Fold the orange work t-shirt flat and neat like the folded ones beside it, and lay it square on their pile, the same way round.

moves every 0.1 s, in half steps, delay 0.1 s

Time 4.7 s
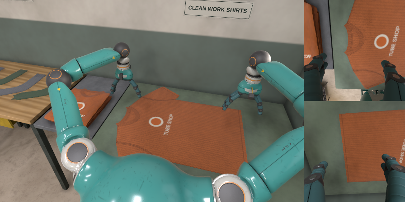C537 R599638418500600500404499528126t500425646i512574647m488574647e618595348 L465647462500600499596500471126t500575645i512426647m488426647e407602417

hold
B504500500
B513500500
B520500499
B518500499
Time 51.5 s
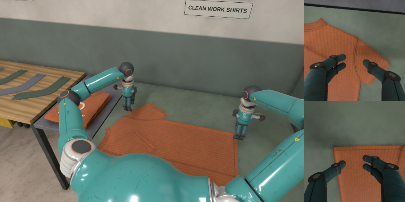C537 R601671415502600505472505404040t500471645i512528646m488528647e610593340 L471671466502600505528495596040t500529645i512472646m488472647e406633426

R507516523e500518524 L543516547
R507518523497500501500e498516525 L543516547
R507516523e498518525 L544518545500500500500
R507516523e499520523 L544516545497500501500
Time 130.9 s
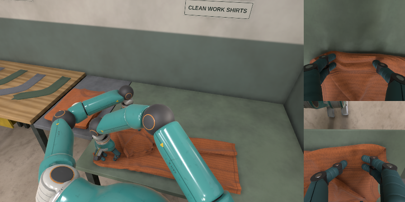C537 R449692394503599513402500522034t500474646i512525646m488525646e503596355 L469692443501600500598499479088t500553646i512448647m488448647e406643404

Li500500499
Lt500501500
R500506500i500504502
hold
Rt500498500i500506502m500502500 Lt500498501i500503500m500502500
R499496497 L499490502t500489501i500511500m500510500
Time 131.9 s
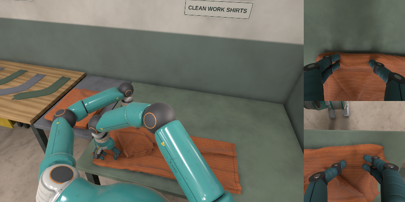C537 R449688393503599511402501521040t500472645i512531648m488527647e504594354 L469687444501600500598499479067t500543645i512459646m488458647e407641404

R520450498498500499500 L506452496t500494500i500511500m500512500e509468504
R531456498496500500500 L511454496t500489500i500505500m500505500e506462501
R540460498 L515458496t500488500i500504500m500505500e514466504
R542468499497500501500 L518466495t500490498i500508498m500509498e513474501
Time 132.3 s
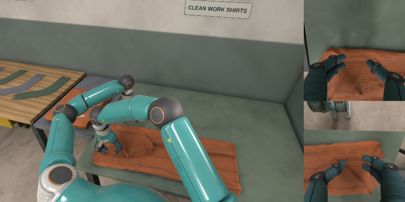C537 R453677392503599509402501521038t500472646i512527647m488527647e510588353 L471677443500600500598500479048t500536645i512471647m488471647e409634405

R538478497 L514476493t500499500i500501500m500502500e509482500
R523484501 L510482498t500494499i500504499m500504499
R509500500498500499500 Lt500500501i500498501m500498501
L500500500
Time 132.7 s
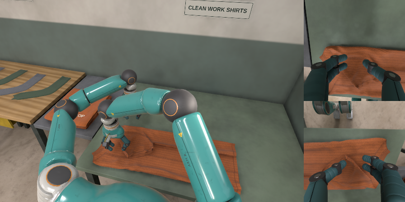C537 R461671392503600508402501521038t500472646i512527647m488527647e517582352 L474671442500600500598500479036t500528645i512475646m488475646e411630405

hold
hold
Lm500499500 B500499494
B501498482
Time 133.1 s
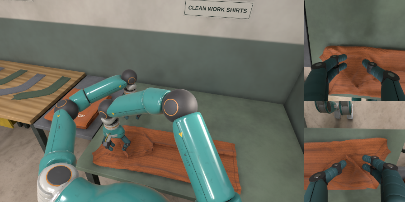C537 R461671392503600508402501521038t500472646i512527647m488527647e517582352 L474671442500600500598500479036t500527645i512474647m488474647e411630405

B503497468
B504496455
B505495443
B505494436
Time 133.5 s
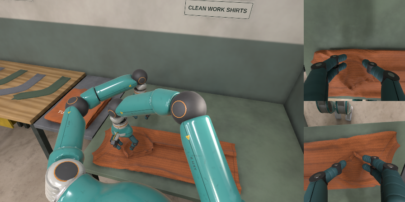C537 R472671394504600508404501530038t500472646i512527647m488527647e524582349 L489671443500600500595500470037t500528645i512474647m488474647e424630412

B505493431
B505493428
B505494430
B505494435
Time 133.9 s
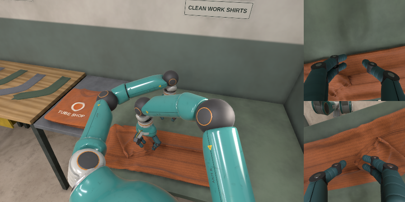C537 R498671395505600507413501549038t500472646i512527647m488527647e540582340 L525671439500600500587500451037t500528645i512474647m488474647e454630422

B505494443
B504496453
B503497466
B501498479
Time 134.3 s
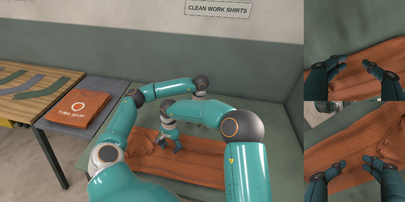C537 R518671392506600506422501562038t500472646i512527647m488527647e551582330 L552671431500600500578500437037t500528645i512474647m488474647e482630426

hold
hold
hold
hold
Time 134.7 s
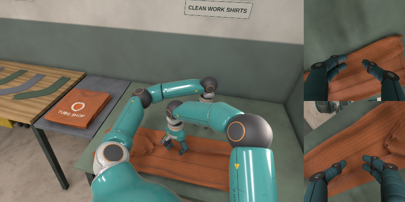C537 R524671390506600505425501566038t500472646i512527647m488527647e553582327 L560671427500600500574500433037t500528645i512474647m488474647e487630426

hold
hold
hold
R511502496500498500500t500498500i500501500m500502500 L506502496500498500500t500502500i500497500m500498500
R522504490500494500500 L514504493500494500500
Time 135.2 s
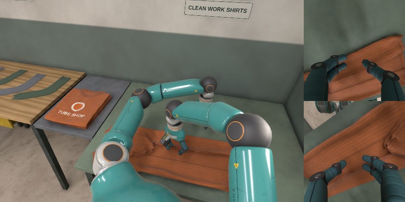C537 R524671390507600505425501566038t500472646i512527647m488527647e553582327 L560671427500600500575500433037t500528645i512474647m488474647e487630426

R534506487499492502500 L520506489500492500500i500498500
R541506485497490501500 L523508486500490500500
R547508481497488501500 L526508485500488500500
R553508478497488501500 L530508482500488500500
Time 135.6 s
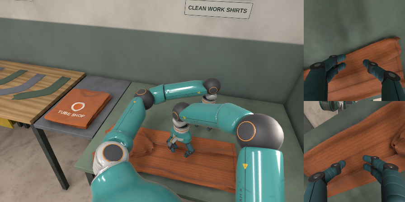C537 R530673387506600505422501562041t500470646i512528647m488528647e559581325 L564672425500600500578500438041t500529646i512472647m488472647e491631425

R556508476497488501500 L533510479500486500500
R559508475497486501500 L536512478500486500500
R561510476497486501500 L535510480500486500500
R561510476499486502500 L532510481500486500500
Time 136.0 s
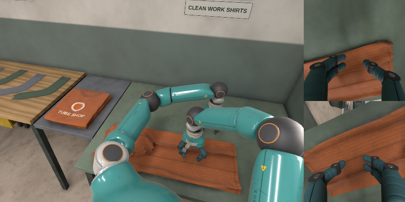C537 R543674382504600504416501554041t500470646i512528647m488529647e569580321 L571674421500600500584500446041t500529646i512472647m488472647e498631422

R559510475497486501500e565514476 L532510481500486500500
R559508475497486501500e567520477 L535510480500486500500
R559510475497486501500 L536510478501486498500
R559510475497486501500e556518472 L533510479501486498500
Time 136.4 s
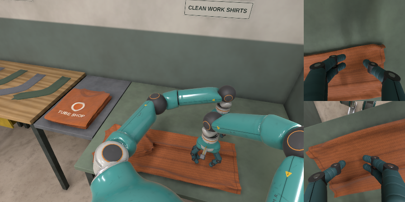C537 R554676378503600503411501546041t500470646i512528647m488529647e583583316 L577676417500600499589500454041t500529646i512472647m488472647e505632419

R559508475497486501500e561526470 L532510481500486500500
R560508478497486501500 L535512480500486500500
R558510477497486501500 L533510479500486500500
R553510478497486501500 L530508482500486500500
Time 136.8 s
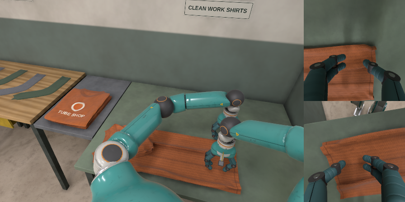C537 R569678372501600501406501534041t500470646i512528647m488529647e595587309 L586679412500600500594500466041t500529646i512472647m488472647e512633414

R548508480499488502500 L529508484500488500500
R542506483500490500500 L523508486500490500500
R534504487498492499500 L520508489501492498500
R524504489498494499500 L515504491501494498500
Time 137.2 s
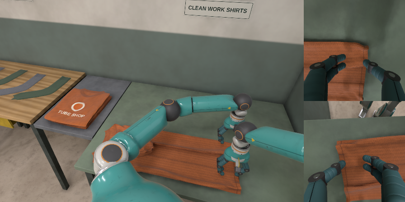C537 R580680367500600501403500525041t500470646i512528647m488529647e602590303 L592681408500600499597500475041t500529646i512472647m488472647e518633409

R514504493 L507502494
R505502498
hold
L499500502
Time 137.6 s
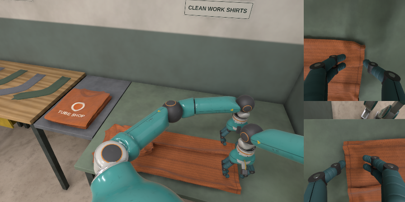C537 R584681365500600500403500523041t500470646i512528647m488529647e604590301 L594681407500600500597500478041t500529646i512472647m488472647e520634408

hold
hold
R497510501 L500510500
R495522502499500502500 L499522502
R496530500 L497532501
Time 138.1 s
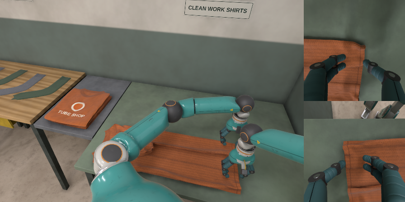C537 R583681366500600500403500523041t500470646i512528647m488529647e604591302 L594681407500600500597500477041t500529646i512472647m488472647e520634408

R496530500 L497534501501500503500
R494528499 L497530501
R494526499 L497526501
R497516501
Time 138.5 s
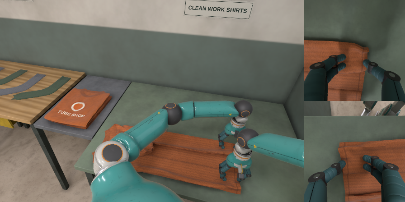C537 R582688366500600500403500523041t500470646i512528647m488529647e604594304 L593689407499600500597501477041t500529646i512472647m488472647e519638408

L499504502
hold
hold
L500502500
R500504500 L500504500
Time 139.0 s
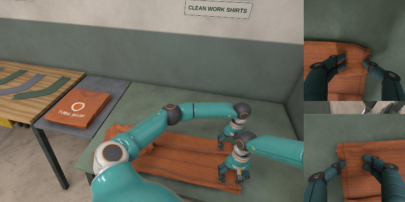C537 R582690366500600500403500523041t500470646i512528647m488529647e604595305 L593691408499600500597501477041t500529646i512472647m488472647e519639409

R500506500 L500506500
R498506499 L500508500
R500506500 L500508500
R500508500 L500506500
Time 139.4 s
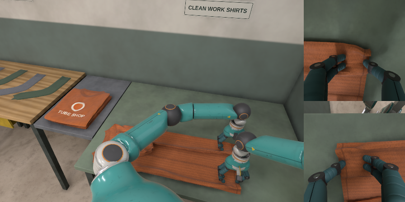C537 R582691366500600500403500523041t500470646i512528647m488529647e604595306 L593692408499600500597501477041t500529645i512472647m488472647e519639409

R500508500 L500506500
Ri500501500 L500508500
R500506500 L500508500500500500500
Rt500501500
hold
Ri500502500
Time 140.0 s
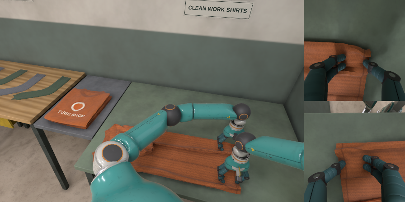C537 R582692366500600500403500523041t500470645i512528646m488528646e604595306 L593692407500600500597500477041t500529645i512472646m488472647e519639409

Lt500501500
hold
R500506500
hold
Lt500501501
Rt500505500i500496500m500496500 Lt500496500i500505500m500505500
R497506501 L497508501
R495506502t500505500i500496500m500495500 L495508502t500495500m500505500
R495506502t500505500i500496500m500496500 L493508501t500496500i500505500m500505500
R495506502t500505500i500496500m500496500 L493508501t500496500m500505500
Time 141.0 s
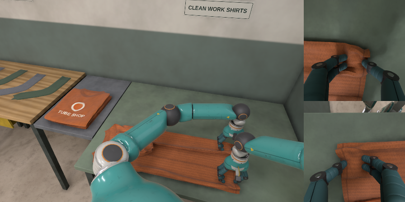C537 R581692366500600500403500523033t500474645i512524646m488525646e604595306 L593692408500600500597500477033t500526645i512476646m488476646e518639409

R493506501t500505500i500496500m500496500 L495508502t500496500i500504500m500505500
Rt500505500i500496500m500496500 L495508502t500496500i500504500m500505500
R496506500t500505500i500496500m500496500 L492508503t500496500i500504500m500505500
R495506502t500505500m500496500 Lt500496500i500504500m500505500
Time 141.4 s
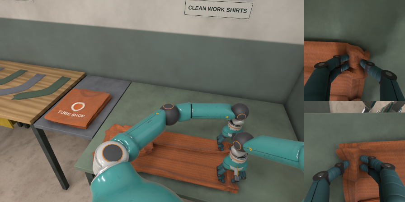C537 R580692366500600500403500523023t500480645i512520646m488520646e604595307 L591692408500600500597500477024t500522645i512481646m488481646e517640410

R493506501t500504500i500496500m500496500 L495508502t500496500i500504500m500505500
R495506502t500504501i500497501m500496501 L493508501t500496500i500504500m500505500
R495506502t500504501i500497501m500496501 L492508503t500496500i500504500m500505500
R495506502t500505500i500496500m500496500 L494508504t500496500i500504500m500505500
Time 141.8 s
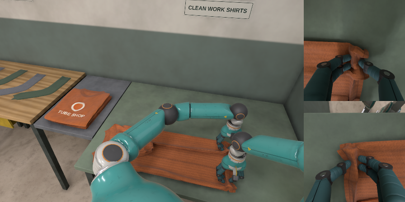C537 R579692367500600500403500523015t500484646i512516646m488516647e603595308 L590692408500600500597500477015t500518645i512485646m488486646e516640411

R493508501t500506500i500495500m500495500 L495510502t500496500i500504500m500505500
Rt500501499i500495500m500494500 L495510502t500495500i500504500m500505500
R497506501i500495500 L497508503t500500501i500504500m500505500
Ri500494500m500494500 Lt500501500i500504500m500506500
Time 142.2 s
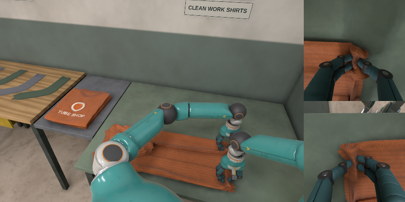C537 R578692367500600500403500523010t500485646i512513647m488512647e603595308 L589692408500600500597500477010t500516646i512489646m488489647e515640412

R500506500i500494499m500493499 Li500505500m500506499
Ri500494499m500493499 Li500505500m500507499
Ri500493499m500493499 Li500506500m500507499
R503508499t500501499m500493499 L500508500i500506499m500507499
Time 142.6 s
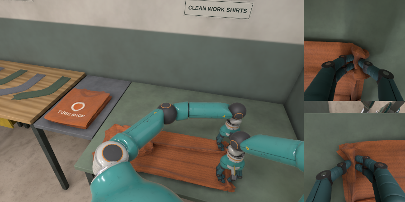C537 R577692367500600500403500523008t500484646i512509647m488508647e603595308 L589692408500600500597500477009t500518646i512492647m488493647e515640412

Ri500493499m500496499 Li500507499m500501499
Ri500493499m500499499 Lt500493497i500506497m500506497
Rt500507497i500494497m500494497 Lt500480491i500514492m500515492
Rt500519491i500485492m500484492 Lt500470484i500522487m500524487
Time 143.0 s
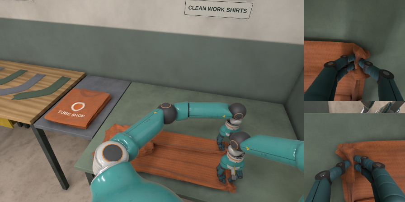C537 R577692367500600500403500523007t500482646i512506648m488506647e603595308 L589692408500600500597500477005t500518645i512495647m488495647e515640412

R503506499t500530484i500477486m500476487 Lt500468481i500524485m500526485
Rt500532481i500475485m500474485 Lt500468482i500524486
Rt500532482 Lt500469482
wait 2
R500496500 L499498502
R500486500 L499488502
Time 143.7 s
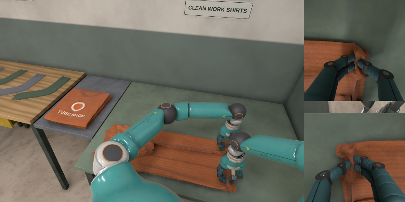C537 R577692367500600500403500523003t500485645i512504646m488504646e603595308 L589692408500600500597500477002t500516645i512496646m488496646e515640412

R498478499 L497478503
R496470500 L495470502
R493462501 L493464501
R492460503 L492462503
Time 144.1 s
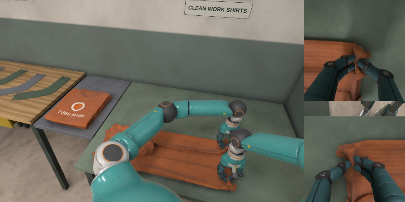C537 R577687367500600500403500523002t500485645i512504646m488504646e602593306 L588688409500600500597501477002t500516645i512496646m488497646e514638412

R490458502501498498500 L489458504498500499500
R486454503499498497500 L486454503499500497500
R481452503497500497500i500476486 L481452503499500497500
R478452506e487484499 L478450506499500497500
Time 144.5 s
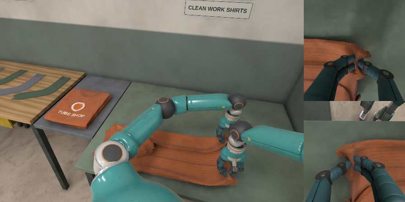C537 R575678367501600500402501522002t500485645i512504646m488504646e600588305 L586679409500600500597500477002t500516645i512496646m488497646e512633414

R476454505499500497500e494492499 L475452507497500497500
R475454507500500496500e490490502 L475456507e472472514
R473454508500500496500e489492506 L473456506499500497500e469464515
R471458507499500497500e490496509 L472456505500500496500e468468514
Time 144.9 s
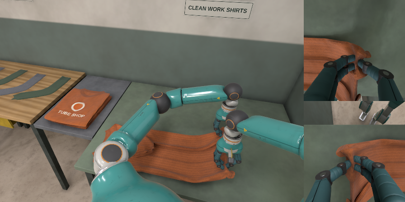C537 R570667368503600499402503522002t500485645i512504646m488504646e598585305 L581668411503600499597497477002t500516645i512496646m488497646e507628417

R471460507499500497500e487494510 L472458505
R471460507497500497500e484494512 L471460507499500497500
R469462506497500497500e485500515 L468462508497500497500e464478513
R466462507500502496500e482498516 L466462509498500495500e459468513
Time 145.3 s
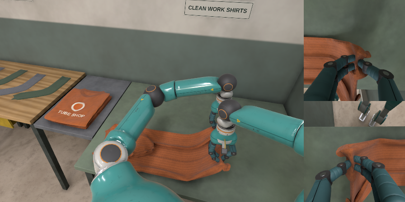C537 R563658370506600498403506522002t500485645i512504646m488504646e595584307 L574659412505600498597494477002t500516645i512496646m488497646e500622420

R464464508500500496500e479496517 L465462506e460472511
R463464510500500496500e478498521 L464464508499500497500
R464466508497500497500e474496519 L464468508497500497500
R463466510497500497500e468490519 L461466509498500495500
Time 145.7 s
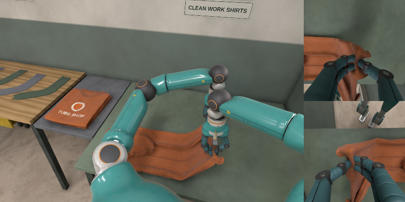C537 R556651371509600498403509522002t500485645i512504646m488504646e591584311 L568651413508600498597492477002t500516645i512496646m488497646e491616422

R461470509500500496500 L462468507
R464474508500500496500 L466472509499500497500
R469478506e475498517 L471480507
R473482506e488508519 L473482506499500497500
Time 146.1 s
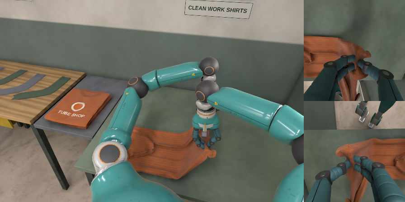C537 R548643373512599497403512522002t500485645i512504646m488504646e583581314 L559644415511599497597488478002t500516645i512496646m488497646e483614424

R478486506499500497500e489508515 L476484505
R483488504e484500511 L481488505e478488501
R490494502 L490494502
hold
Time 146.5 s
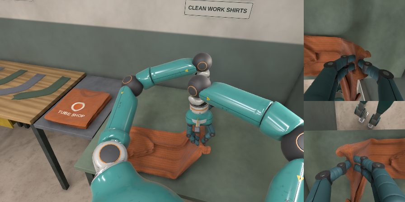C537 R542639374513599496403514522002t500485645i512504646m488504646e580582318 L553640417513599496597487478002t500516645i512496646m488497646e478612425

hold
hold
hold
hold
hold
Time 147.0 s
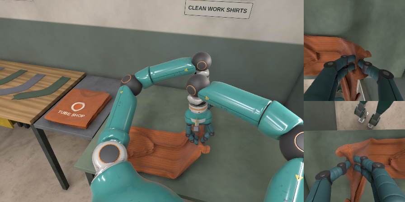C537 R542639375513599496403514522002t500485645i512504646m488504646e580582318 L553640417512599496597487478002t500516645i512496646m488497646e477612425

L500500500
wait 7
B499501500
B496505500
B493511500
L496500500499500497500 B489516500
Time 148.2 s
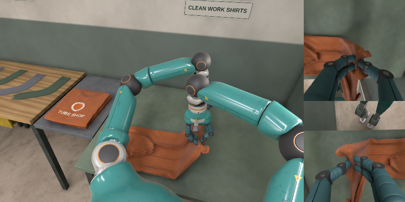C537 R541639375513599496403514522002t500485645i512504646m488504646e579582318 L552640417512599496597487478002t500516645i512496646m488497646e476612425

B486521500
B483525500
B480528500
B478531500
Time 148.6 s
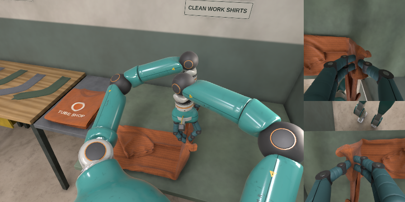C537 R529639377513599496403514522002t500485645i512504646m488504646e568582320 L540640419513599496596486478002t500516645i512496646m488497646e465612427

B477534500
B476535500
B475536500
B476536500
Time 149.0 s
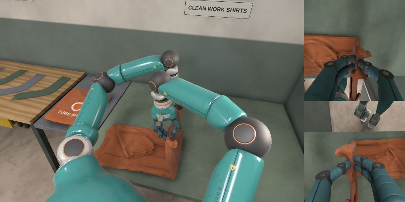C537 R513639380513599496403514522002t500485645i512504646m488504646e551582323 L524640422513599496596486478002t500516645i512496646m488497646e448612431

B476535499
B477533499
B479531500
B481528500
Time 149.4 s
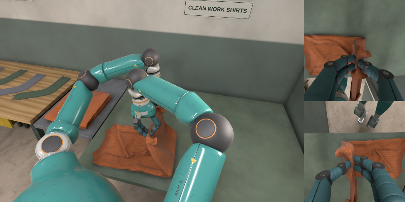C537 R492639384513599496403514522002t500485645i512504646m488504646e532582327 L503640426513599496596486477002t500516645i512496646m488497646e430612434

L502500501 B483524500
B486520500
B489515500
B493510500
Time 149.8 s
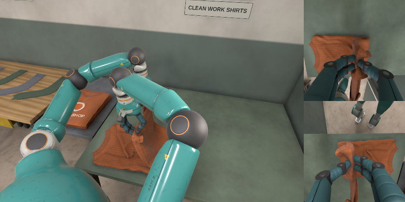C537 R480639387514599496403514522002t500485645i512504646m488504646e519582330 L491640429513599496596486478002t500516645i512496646m488497646e416612437

B497505500
hold
hold
hold
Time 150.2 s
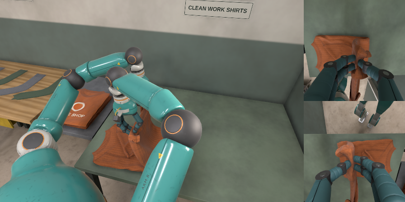C537 R478639387513599496403514522002t500485645i512504646m488504646e516582330 L489640429513599496596486478002t500516645i512496646m488497646e413612438

hold
hold
hold
hold
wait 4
